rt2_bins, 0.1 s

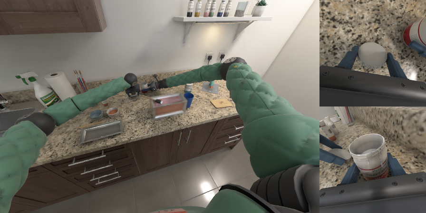R 1005 -134 40, 37 88 -29, 92 -38 0, 61. L 931 -30 35, 45 0 -89, 0 -100 0, 67. Camera 148 -27 556, 72 -22 -66, -29 -96 0

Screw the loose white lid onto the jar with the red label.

0 128 128 128 128 128 128 122 127 128 126 128 142 128 105
